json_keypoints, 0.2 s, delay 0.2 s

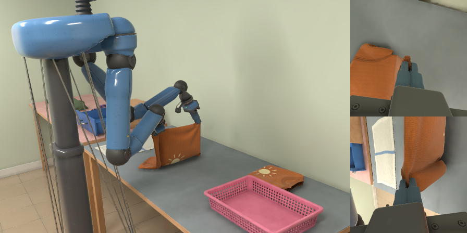R 347 46 224, 30 68 -67, 13 -72 -68, 4. L 626 55 228, 40 -9 -91, -2 -100 9, 4. Base. Camera -478 -1477 759, 51 82 -25, 84 -54 -6
{"right": {"points": [311.3, -35.1, 304.3, 345.6, 55.2, 232.1, 348.7, 37.8, 215.8]}, "left": {"points": [577.9, 65.2, 337.6, 625.5, 42.6, 229.1, 626.0, 66.6, 227.0]}, "base": [0.0, 0.0, 0.000]}

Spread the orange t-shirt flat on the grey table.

{"right": {"points": [310.3, -27.6, 304.4, 345.5, 60.4, 230.1, 347.9, 45.8, 216.7]}, "left": {"points": [578.5, 71.7, 337.2, 626.1, 48.4, 228.8, 626.6, 74.0, 226.6]}, "base": [1.1, -7.0, 0.001]}
